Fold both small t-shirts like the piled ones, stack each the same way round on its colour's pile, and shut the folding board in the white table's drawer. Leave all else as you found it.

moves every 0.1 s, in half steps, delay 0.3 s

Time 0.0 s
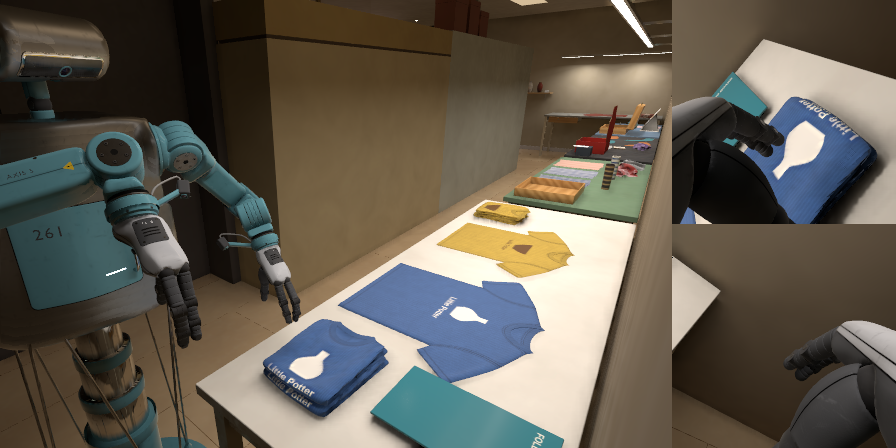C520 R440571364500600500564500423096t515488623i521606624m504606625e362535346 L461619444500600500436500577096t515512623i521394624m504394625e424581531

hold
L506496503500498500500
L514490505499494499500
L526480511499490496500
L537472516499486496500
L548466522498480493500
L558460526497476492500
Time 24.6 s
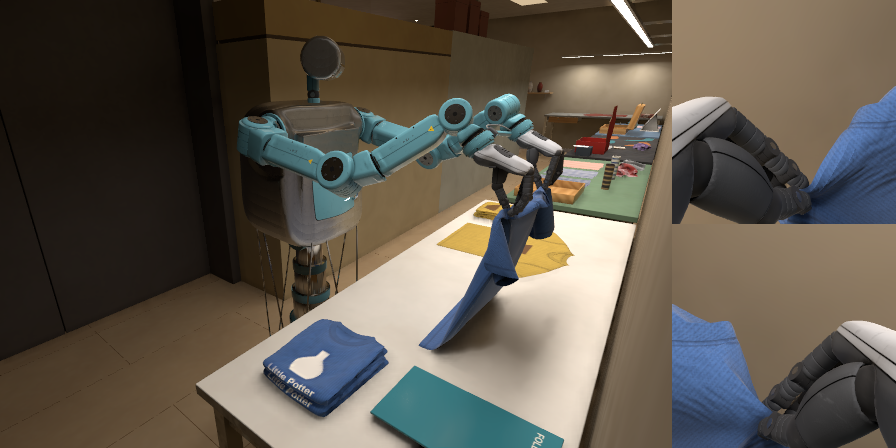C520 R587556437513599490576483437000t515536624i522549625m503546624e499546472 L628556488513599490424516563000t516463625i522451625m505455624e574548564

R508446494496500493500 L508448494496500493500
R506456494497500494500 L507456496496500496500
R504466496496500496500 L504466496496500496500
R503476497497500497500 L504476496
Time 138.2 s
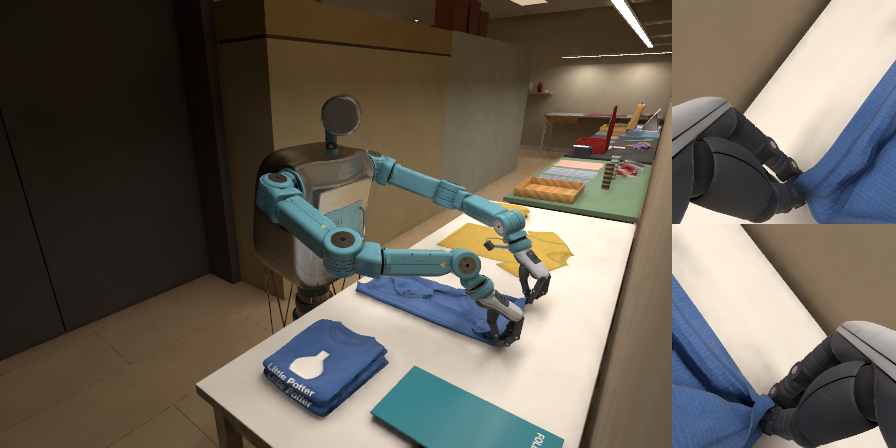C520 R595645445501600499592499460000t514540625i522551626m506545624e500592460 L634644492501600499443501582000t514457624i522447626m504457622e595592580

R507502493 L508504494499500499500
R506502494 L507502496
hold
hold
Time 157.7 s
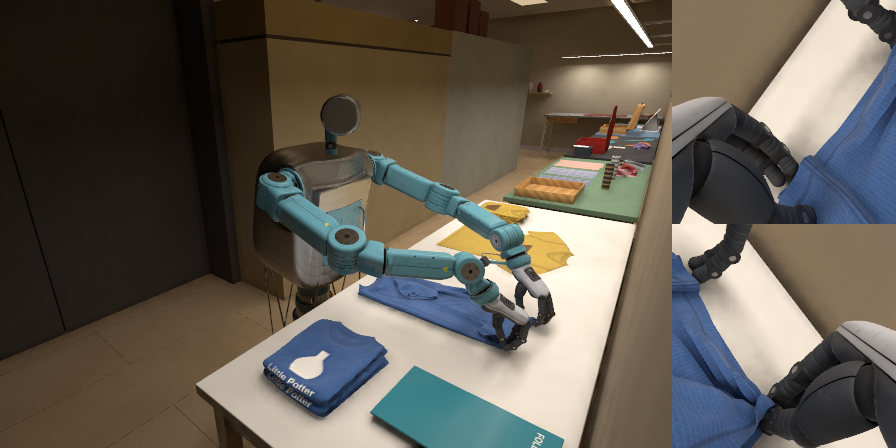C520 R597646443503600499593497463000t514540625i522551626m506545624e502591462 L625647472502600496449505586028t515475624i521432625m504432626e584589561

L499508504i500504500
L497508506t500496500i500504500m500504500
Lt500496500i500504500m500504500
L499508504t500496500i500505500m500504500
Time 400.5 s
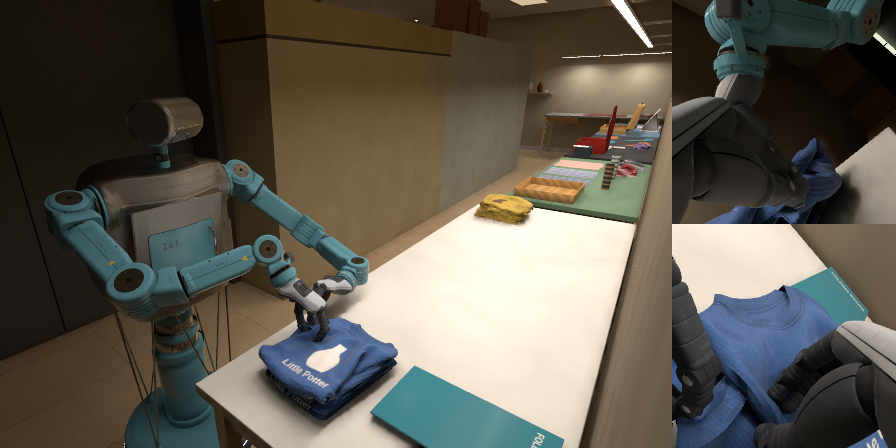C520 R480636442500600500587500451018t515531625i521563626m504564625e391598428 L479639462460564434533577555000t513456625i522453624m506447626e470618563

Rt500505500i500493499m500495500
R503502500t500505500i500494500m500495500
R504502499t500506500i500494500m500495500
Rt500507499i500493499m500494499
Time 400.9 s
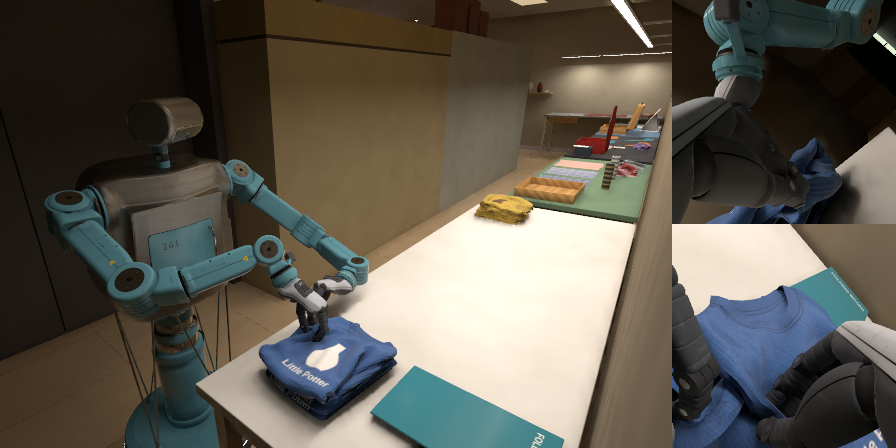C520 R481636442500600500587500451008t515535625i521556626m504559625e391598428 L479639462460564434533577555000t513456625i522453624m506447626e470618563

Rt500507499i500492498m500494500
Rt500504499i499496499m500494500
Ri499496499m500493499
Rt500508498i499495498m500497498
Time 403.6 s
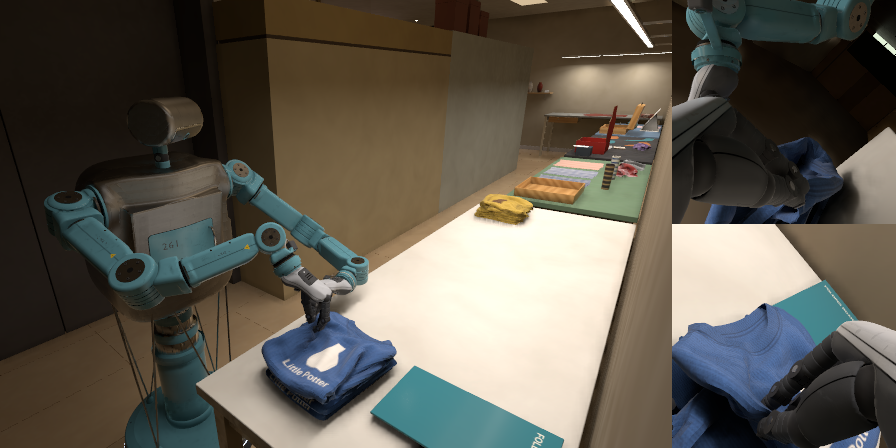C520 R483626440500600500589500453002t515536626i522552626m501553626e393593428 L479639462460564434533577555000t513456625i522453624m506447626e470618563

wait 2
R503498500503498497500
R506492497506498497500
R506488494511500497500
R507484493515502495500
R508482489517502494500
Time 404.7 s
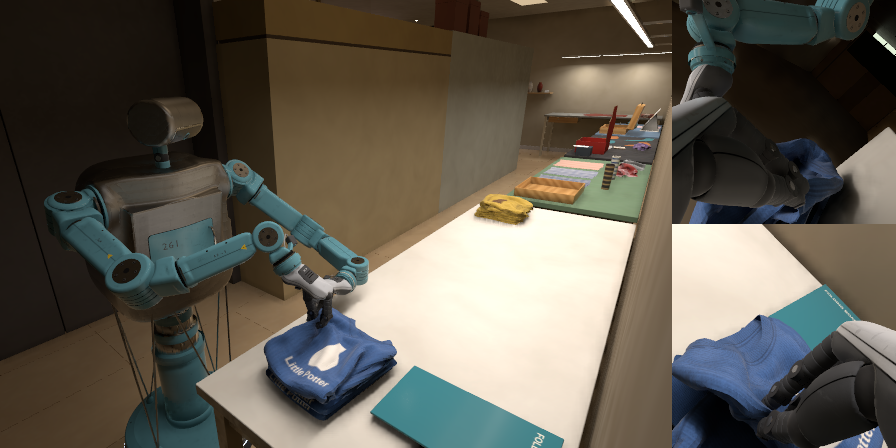C520 R486622438504599512589502454002t515536626i522552626m501553626e393592426 L479639462460564434533577555000t513456625i522453624m506447626e470618563

R513482490521502495500
R513484493520502494500
R510488493517502494500
R508492494511500497500
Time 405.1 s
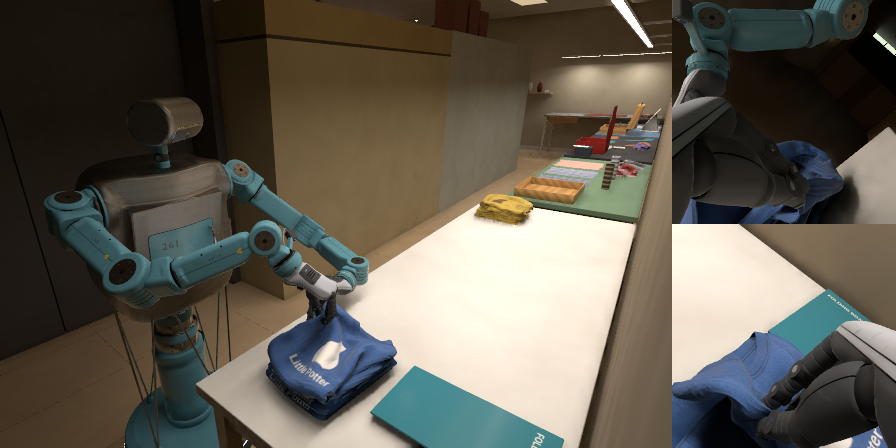C520 R489618436508596528589506454002t515536626i522552626m501553626e393591426 L479639462460564434533577555000t513456625i522453624m506447626e470618563

R507494496507500498500
R504496499504500499500
hold
hold
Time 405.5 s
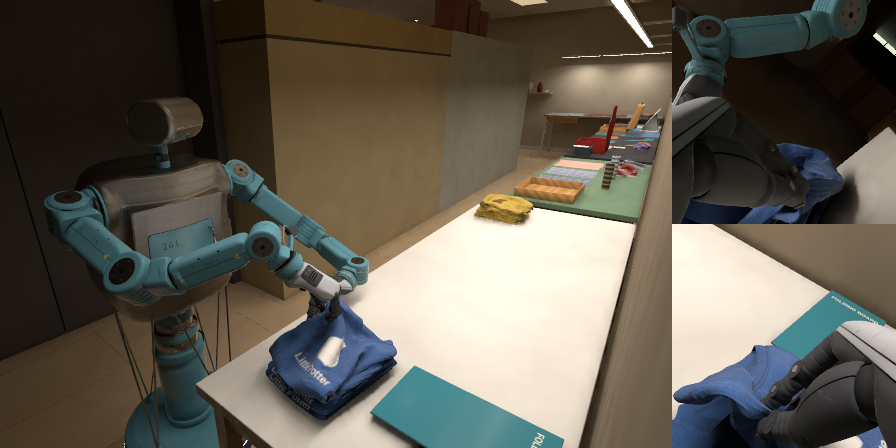C520 R491615435511592538589508454002t515536626i522552626m501553626e393590427 L479639462460564434533577555000t513456625i522453624m506447626e470618563

hold
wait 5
L500498500501498504500
L501498501503494508500
L501496501503492511500
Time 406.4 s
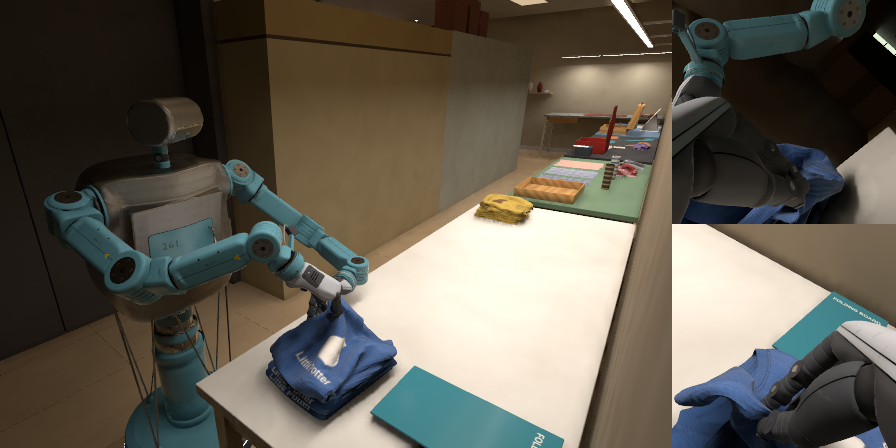C520 R491615435512591539589508454002t515536626i522552626m501553626e393590427 L479639462460564434533577555000t513456625i522453624m506447626e470618563

L503494500503488514500
L503494500505484518500
L503496500506482523500
L503494500506482525500
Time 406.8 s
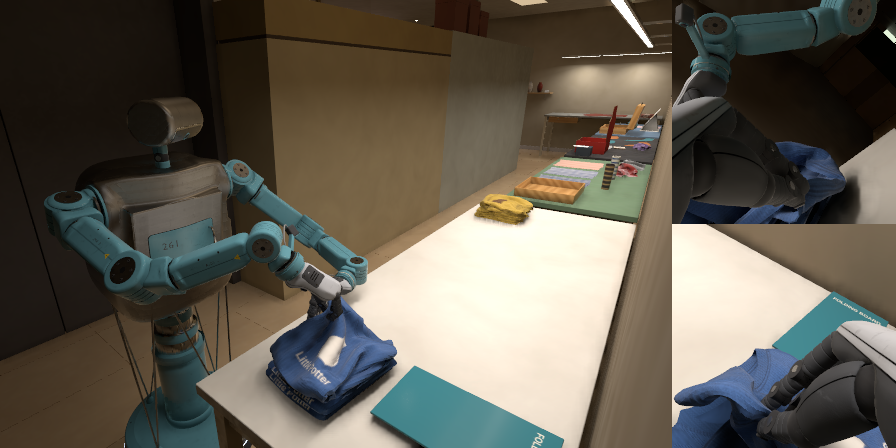C520 R491615435512591539589508454002t515536626i522552626m501553626e393590427 L479638462459563434526578557000t513456625i522453624m506447626e469619565

L501494499506482525500
L504492499505482524500t506464482
L504494499506480523500
L503494500506480523500
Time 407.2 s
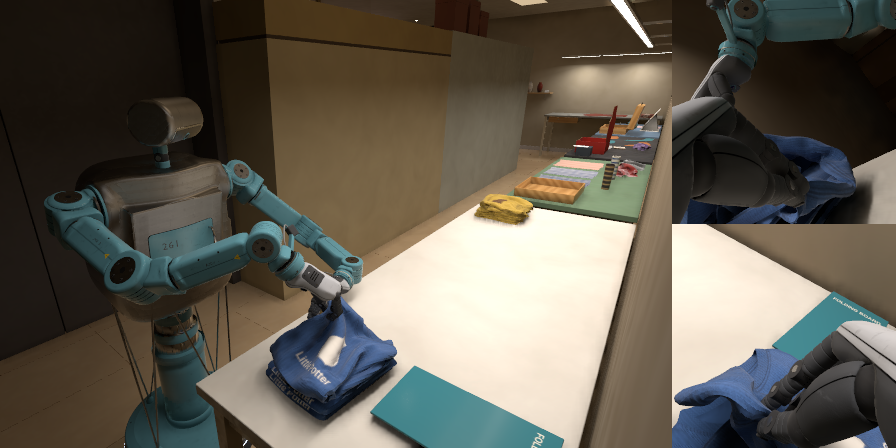C520 R491615435512591539589508454002t515536626i522552626m501553626e393590427 L480636462458559431505577563000t513456625i522453625m506448626e468620570

L503494500506482525500e489508520
L504494499506482525500
L504496496506482523500
L506496497506480523500
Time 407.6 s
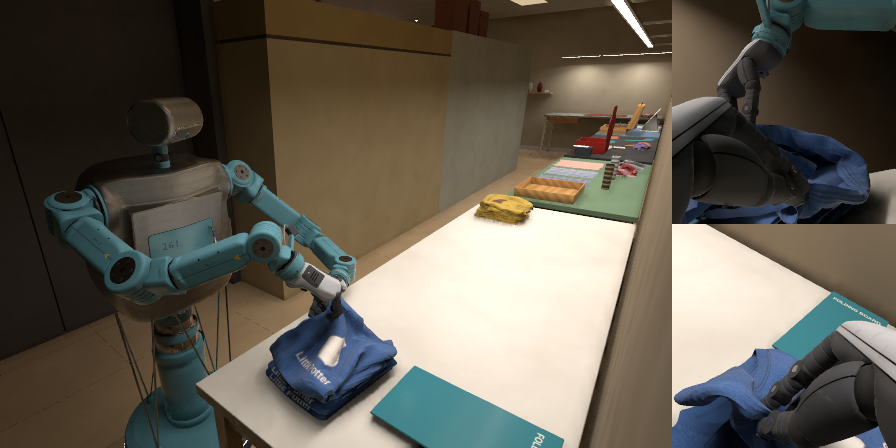C520 R491615435512591539589508454002t515536626i522552626m501553626e393590427 L481635462458555428482573566000t513455625i522453625m506448626e466622574

L506494497505480524500
L507494496505482524500
L508496494508482524500
L510496496508482524500
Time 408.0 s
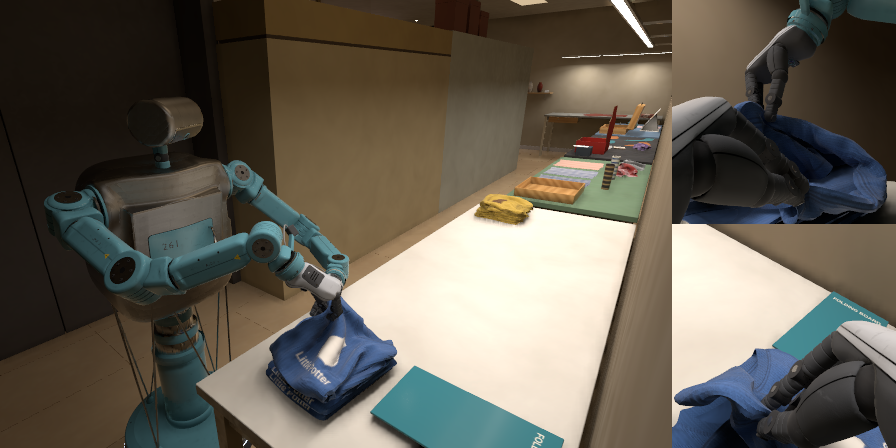C520 R491615435512591539589508454002t515536626i522552626m501553626e393590427 L482634461459551424460565565000t514455625i522453625m506448626e465621578

L508496494506482523500
L510496493506480523500
L510496493508480524500
L508496494506482525500
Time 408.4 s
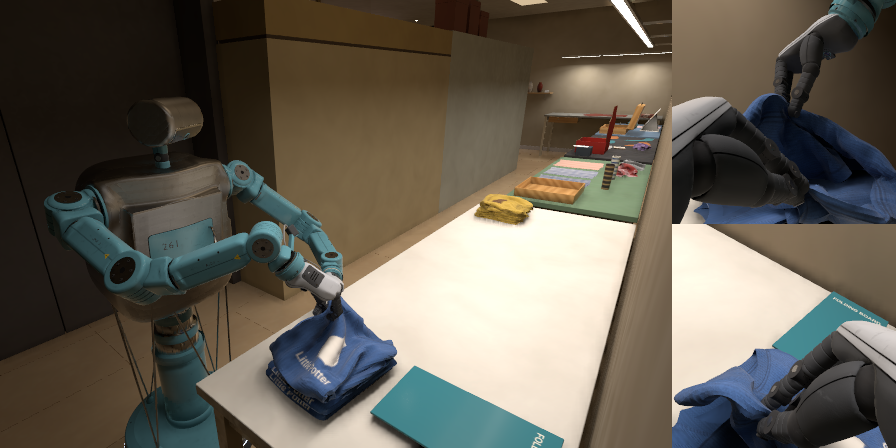C520 R491615435512591539589508454002t515536626i522552626m501553626e393590427 L484633460460547421441553561000t513455625i522453625m506448626e468617580

L511498494505482524500
L513500493506482523500e531452491
L511498491508482524500e534448485
L513498490508482524500e528454483
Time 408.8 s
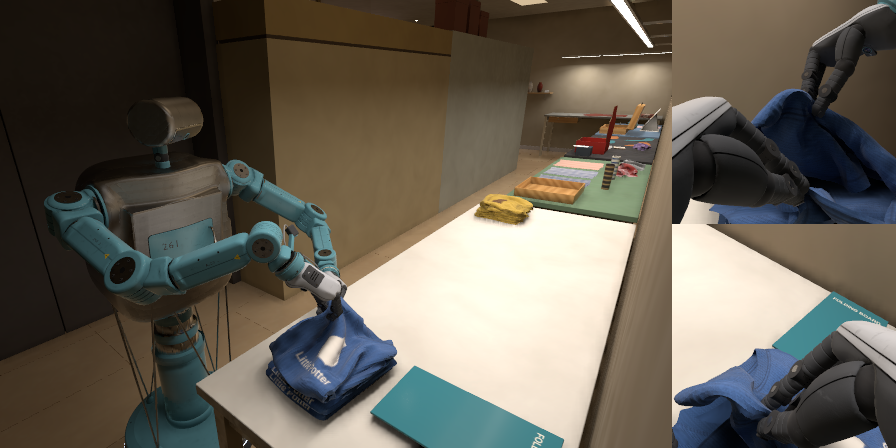C520 R491615435512591539589508454002t515536626i522552626m501553626e393590427 L486632458463544418425538554000t513455625i522453625m506448626e474610580

L515504490508480524500e524460478
R500500500 L517502488508480524500e522460474
L515504487508482524500e519464471
L514506486507484521500e516466471
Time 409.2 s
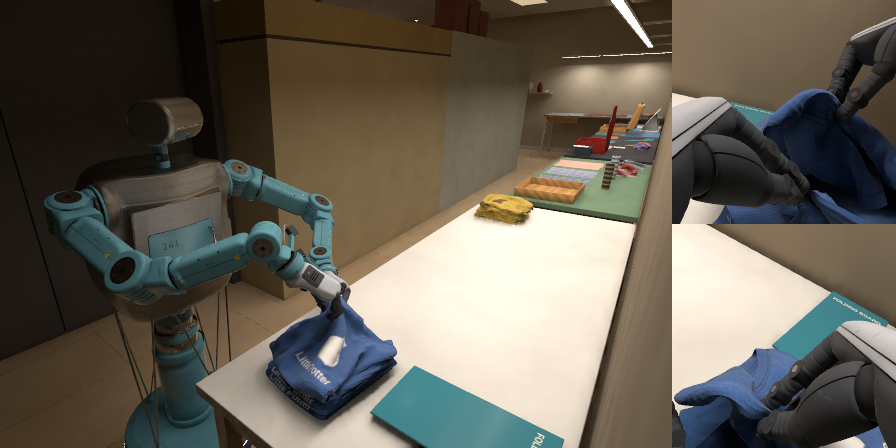C520 R491615435512591539589508454002t515536626i522552626m501553626e393590427 L489632456467542415413521544000t513455625i522453625m506448626e480600576

L514506486505486518500e518458467
L517506486503490511500e514466469
L519508483e507482473
L518508484e502494477
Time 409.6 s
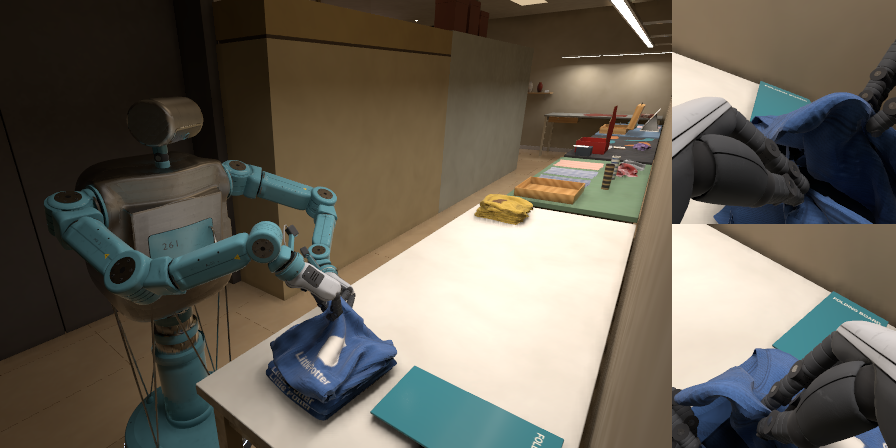C520 R491615435512591539589508454002t515536626i522552626m501553626e393590427 L492633453472541413406504533000t513455625i522453625m506448626e483592570

L514508486e501498482
L510506490e503496486
L507504493e503496489
Le500496494
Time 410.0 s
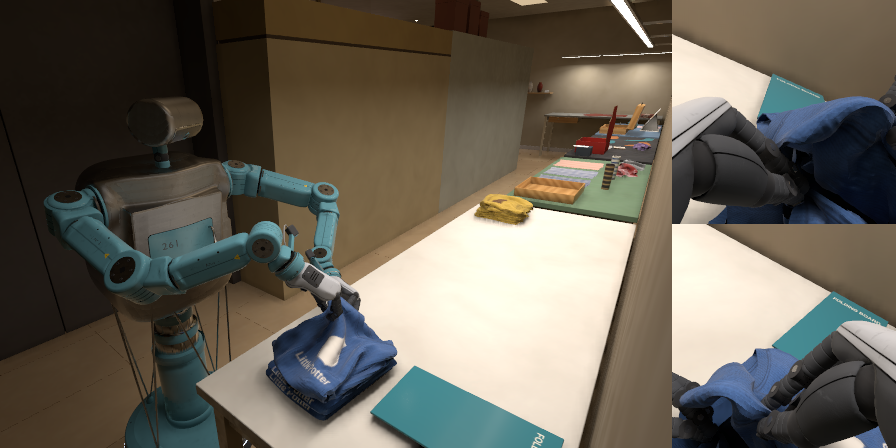C520 R491615435512591539589508454002t515536626i522552626m501553626e393590427 L496634450473541413405500530000t513455625i522453625m506448626e484590565

L501500499
hold
hold
hold
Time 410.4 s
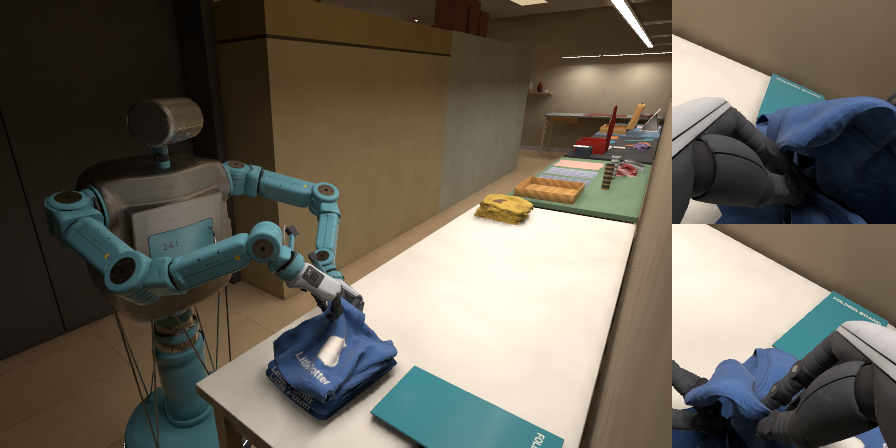C520 R491615435512591539589508454002t515536626i522552626m501553626e393590427 L497635448473541413405500530000t513455625i522453625m506448626e484589564

hold
hold
L501500501
hold
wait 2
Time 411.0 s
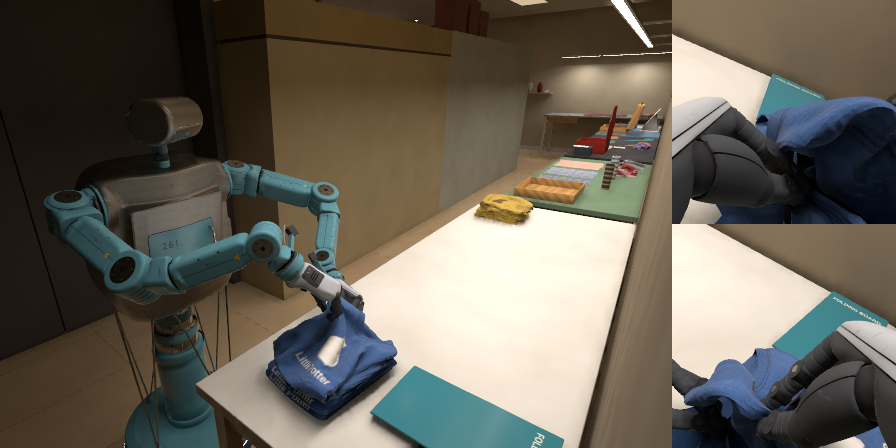C520 R491615435512591539589508454002t515536626i522552626m501553626e393590427 L497635448473541413405500530000t513455625i522453625m506448626e484589564

R496502501
R493506504499502501500
R489510506496502501500
R486514509494502500500
R485516510494502500500
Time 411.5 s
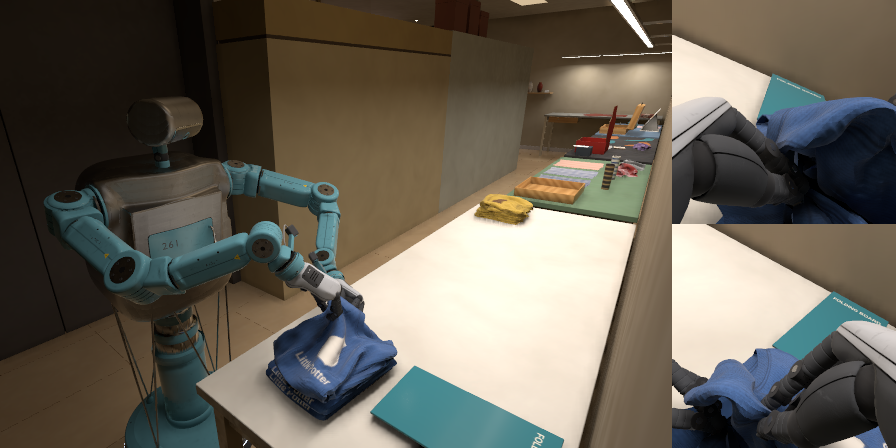C520 R491615436512591539588508454002t515536626i522552626m501553626e393590426 L498635449473541413405500530000t513455625i522453625m506448626e484589564

R483518512494502500500e484514488
R482520510494502500500
R482522510494502500500
R483524512492502500500
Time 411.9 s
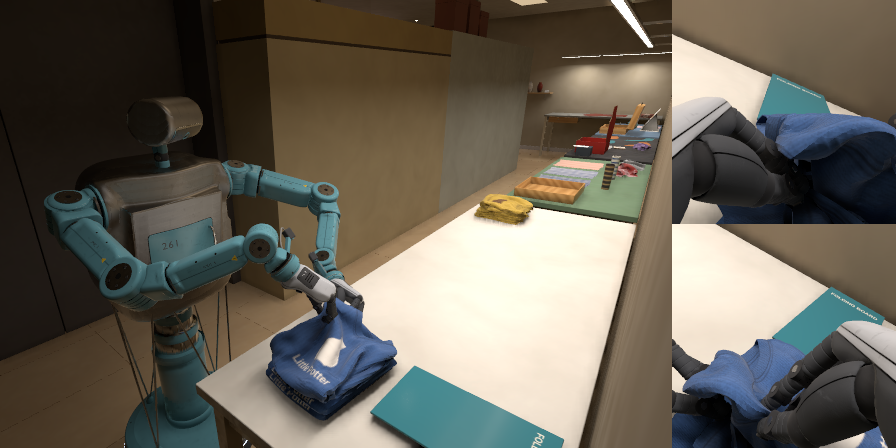C520 R488618437512593535588507452002t515536626i522552626m501553626e390594425 L497635448473541413405500530000t513455625i522453625m506448626e484589564

R486524512492502500500
R487526510493504499500
R486526509494504500500
R487522507494502500500
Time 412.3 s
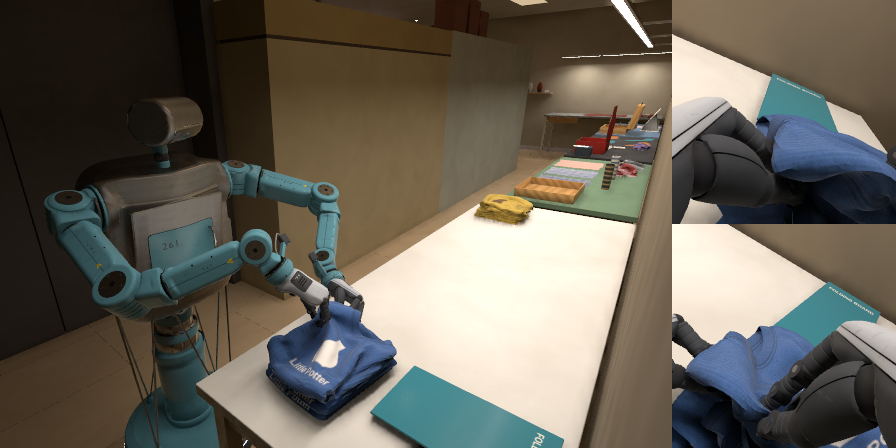C520 R484623440513595530587504450002t515536626i522552626m501553626e387598423 L497635449473541413405500530000t513455625i522453625m506448626e484589564

R492518506494502500500
R494516506
R496510504497500500500
R497504503
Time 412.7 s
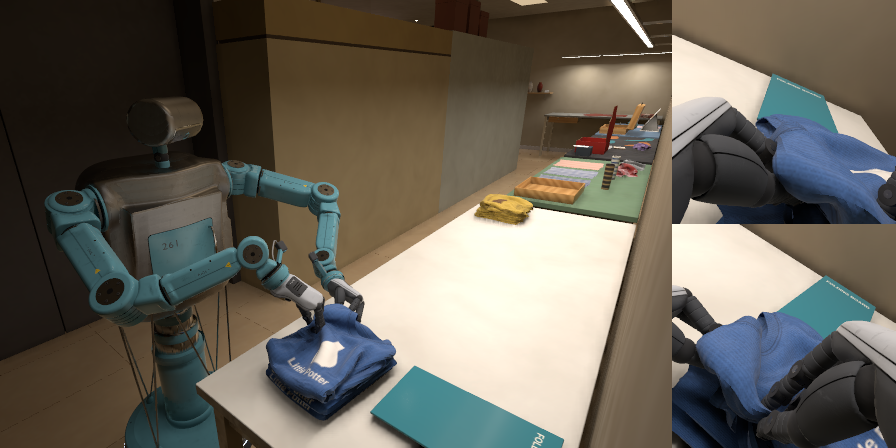C520 R481628441514596525586501448002t515536626i522552626m501553626e385601423 L497635448473541413405500530000t513455625i522453625m506448626e484589564

R499502501
hold
hold
hold
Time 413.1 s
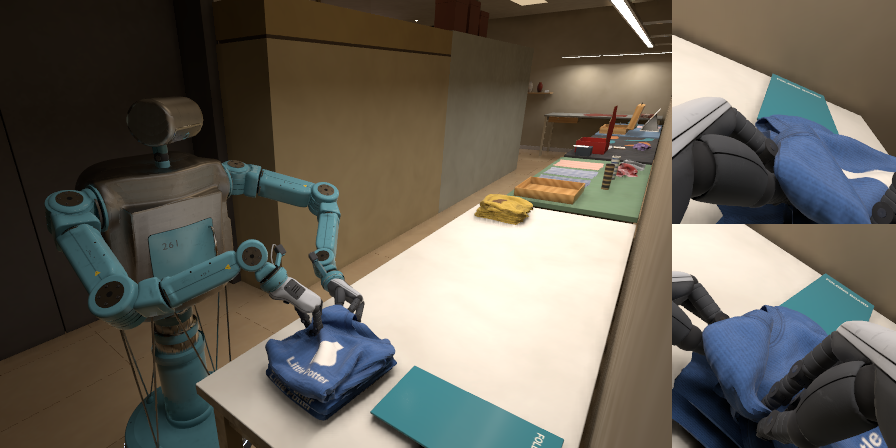C520 R481630442514596523585500448002t515536626i522552626m501553626e384602423 L497635449473541413405500530000t513455625i522453625m506448626e484589564

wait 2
Lt505469485i497518490m499510494
Lt503488495i499505497m499503497
Lt502506499i500492500m499493500
Lt502513500i500487501m499490500
Lt502514499i499489500m498489500
Lt501511500i499492501m499494500
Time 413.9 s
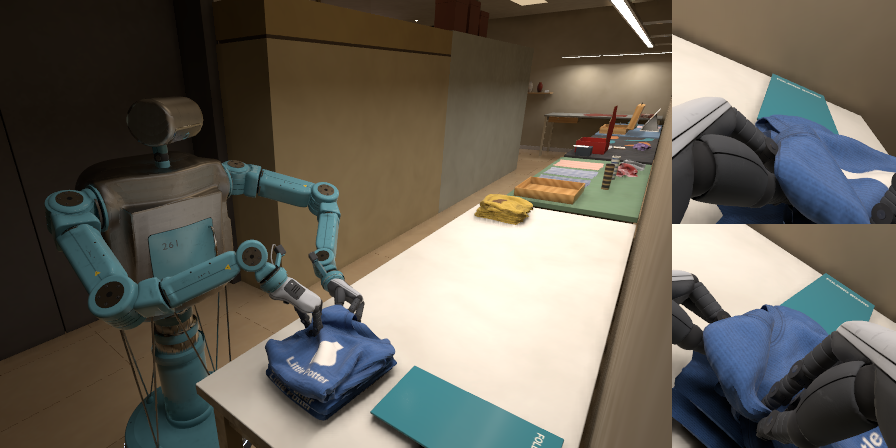C520 R481630442514596523585500448002t515536626i522552626m501553626e384602423 L497635448473541413405500530000t514455625i522450625m506448625e484589564

Lt500505500m499498500
hold
Lm500501500
hold
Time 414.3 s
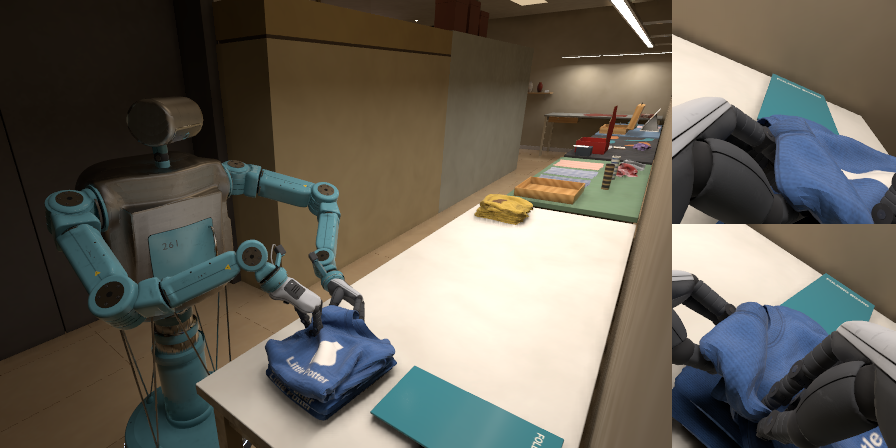C520 R481630442514596523585500448002t515536626i522552626m501553626e384602423 L498635449473541413405500530016t515468624i521439626m504437625e484589564

hold
L500500503
L503500506
L504498510
L507498513
L509498517e503488511
L512498520e503486514
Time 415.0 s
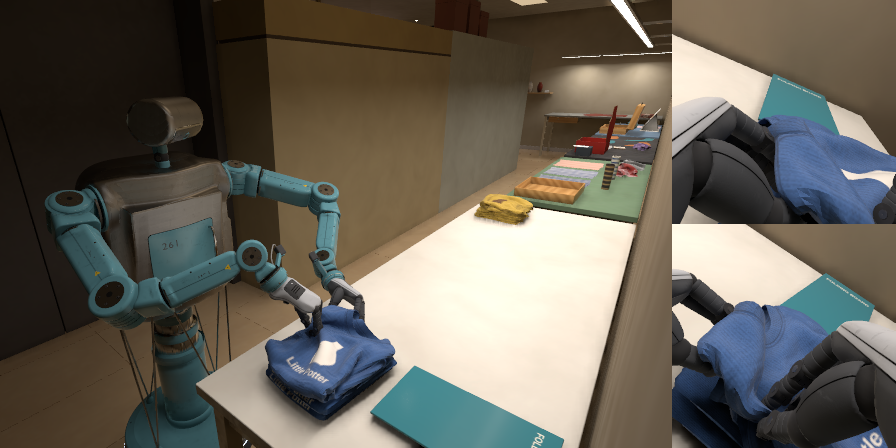C520 R481630442514596523585500448002t515536626i522552626m501553626e384602423 L498635449473541413405500530016t515469624i521438626m504438625e485589565

L513496521e502490518
L512498522
L512498525
L512496525
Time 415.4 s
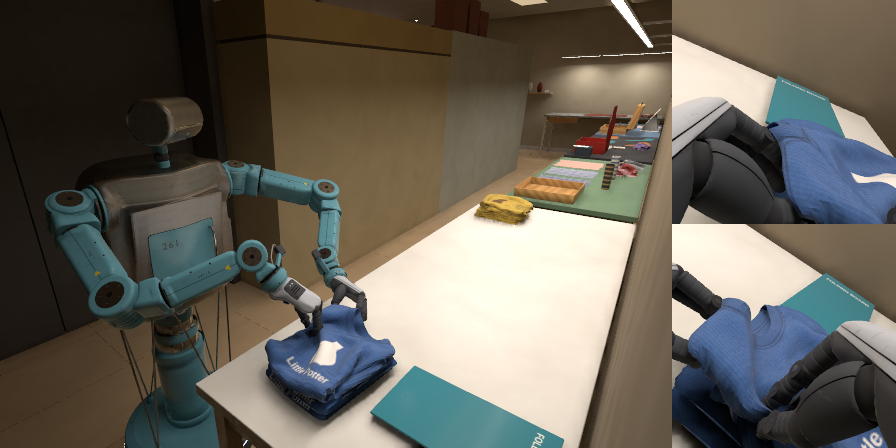C520 R481630442514596523585500448002t515536626i522552626m501553626e384602423 L500634453473541413405500530016t515469624i521438626m504438625e485587568

L510494527
L510492527
L512492528
L510490530
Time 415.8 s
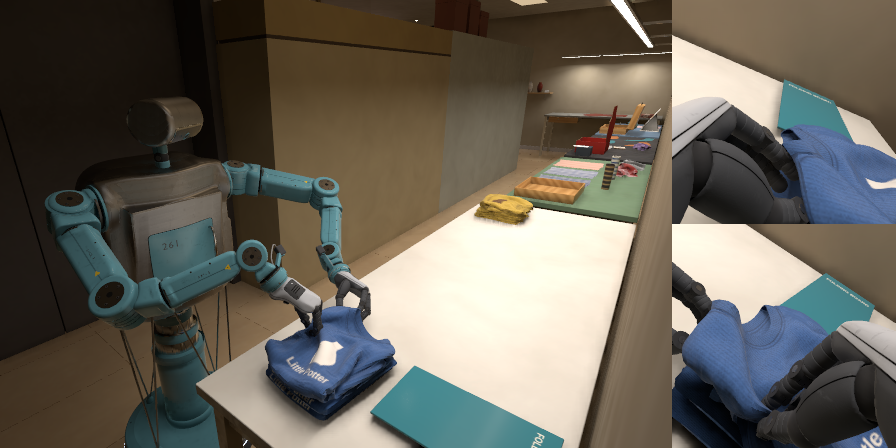C520 R481630442514596523585500448002t515536626i522552626m501553626e384602423 L503633459473541413405500530016t515469624i521438626m504438625e485586573

L508490527
L509492522
L506494517
L504496513
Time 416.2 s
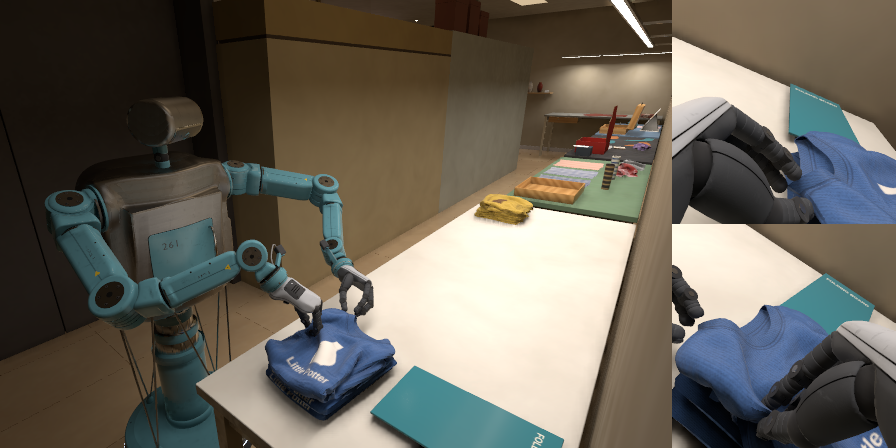C520 R481630442514596523585500448002t515536626i522552626m501553626e384602423 L505631465473541413405500530016t515469624i521438626m504438625e484585579

hold
hold
L500500500
hold
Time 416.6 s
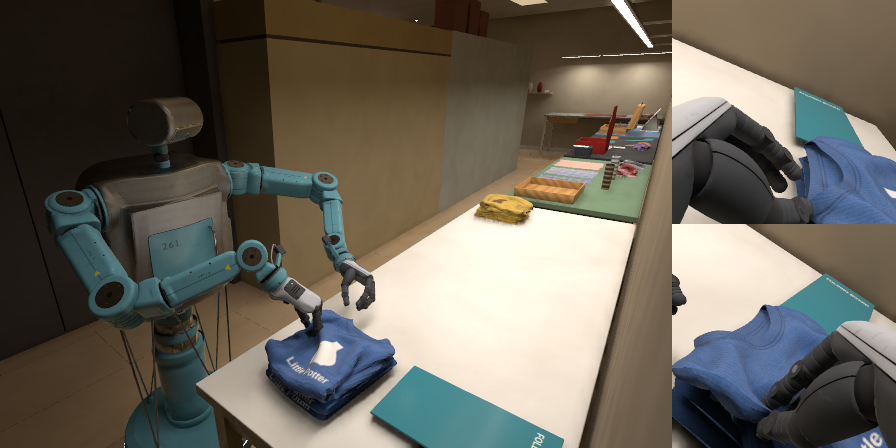C520 R481630442514596523585500448002t515536626i522552626m501553626e384602423 L506630468473541413405500530016t515469624i521438626m504438625e484584582

hold
R500502500497500500500
R503502500494500503500
R503504500492500506500
R503506500489500506500
R503508500487500507500
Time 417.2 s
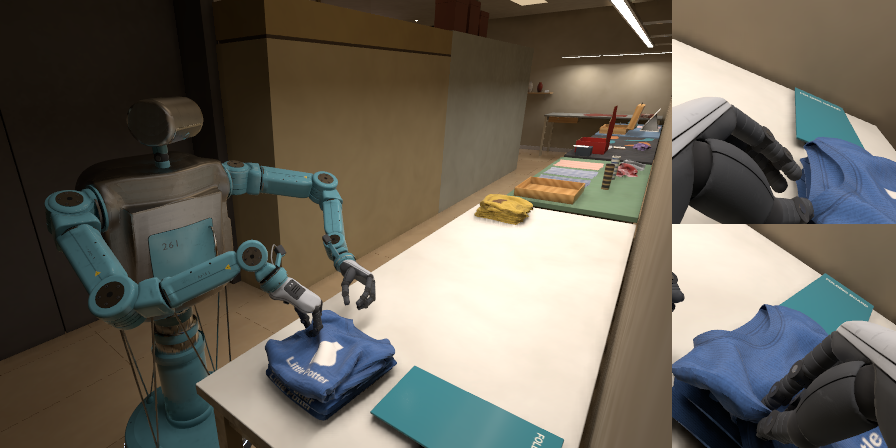C520 R481631442513597522585500448002t515536626i522552626m501553626e385602424 L506630468473541413405500530016t515469624i521438626m504438625e484584582

R503508500485500510500
R503508503485500510500
R503506500487502507500
R503506500490500504500
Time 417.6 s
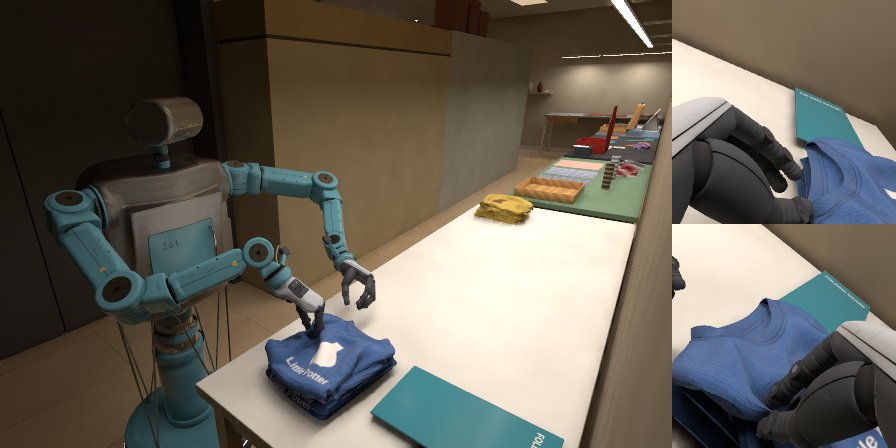C520 R481632441507599512586500448002t515536626i522552626m501553626e388600426 L506630468473541413405500530016t515469624i521438626m504438625e484584582

R501506499493500504500
hold
hold
hold
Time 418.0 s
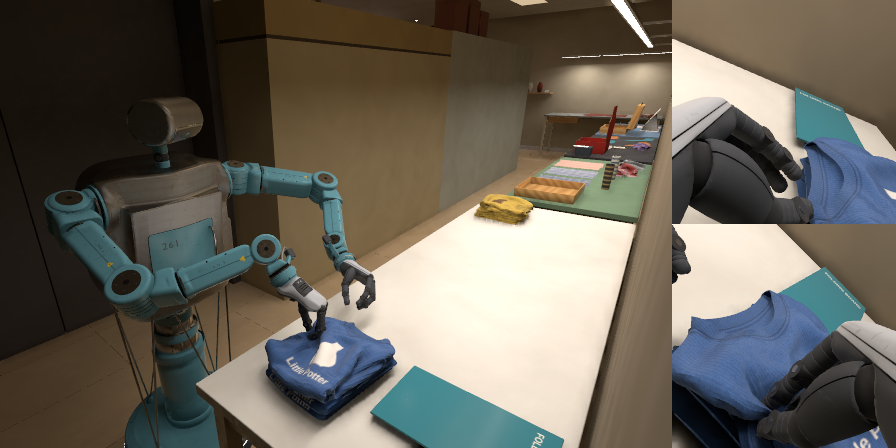C520 R482633441503600505585500448001t515536626i522552626m501553626e391598428 L506630468473541413405500530016t515469624i521438626m504438625e484584582

hold
hold
R500502500
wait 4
Rt504534485i497479490m504489494
Rt502516493i499497498m503499497
Rt501497498i499511499m502511499
Rt500490498i500515500m501512499
Rt500488499i500517499m501514499
